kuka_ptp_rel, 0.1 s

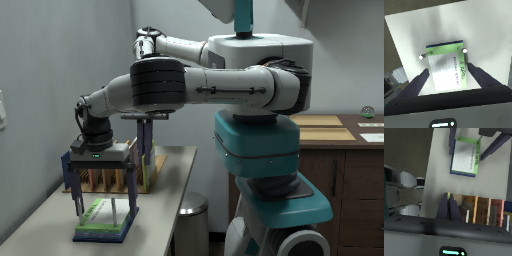R joints 104 39 -105 129 89 -59 16, 346 -41 94, 9 33 -94, 97 -26 0, 5. L joints 102 31 -112 101 98 -72 -38, 448 126 39, -1 -1 -100, 96 -27 -1, 122. Torso joints 373. Base. Camera 360 1019 505, -14 -95 -29, -99 15 -3

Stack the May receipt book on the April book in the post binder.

R: PTP_REL {A1 0.19, A2 0.09, A3 0.22, A4 0.03, A5 0.35, A6 -0.17, A7 -0.10}
R: GRIP(0.0)
L: PTP_REL {A1 0.17, A2 0.03, A3 0.17, A4 0.04, A5 0.16, A6 -0.23, A7 -0.01}
